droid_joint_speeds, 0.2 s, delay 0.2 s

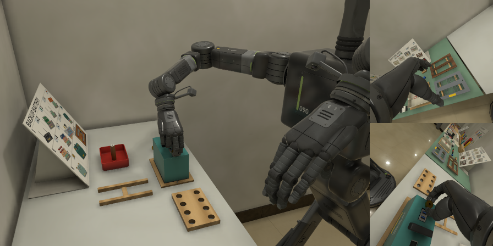R joints 94 65 -103 104 119 -56 -55, 414 -240 123, 0 -1 -100, 14 99 -1, 17, tips 14 28 124, 23 59 125, 7 60 126, -10 41 58, -22 41 52. L joints 87 63 -50 119 76 -101 49, 418 282 340, 0 0 -100, -100 0 0, 96, tips 15 12 123, 21 -106 124, 4 -106 125, -13 -107 122, -28 -104 102. Torso joints 362. Base. Camera 751 561 627, -38 -82 -42, -91 42 0

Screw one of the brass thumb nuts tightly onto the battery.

[0.15, 0.12, -0.17, 0.51, -1.53, 0.19, 2.39, 0.97, 0.000, 0.000, 0.000, 0.000, 0.000, 0.000, 0.000, 0.000, 0.000, 0.001, 0.005, -0.006, -0.002, 0.005, -0.005, -0.01, 0.01, 0.00, 0.01, 0.00, 0.00, 0.00, 0.00, 0.000, 0.000, 0.000, 0.000, 0.000, 0.000, 0.000, 0.000, 0.000, 0.000, 0.000, 0.000, 0.000, 0.000, 0.000, 0.002, 0.000, 0.000, 0.00]
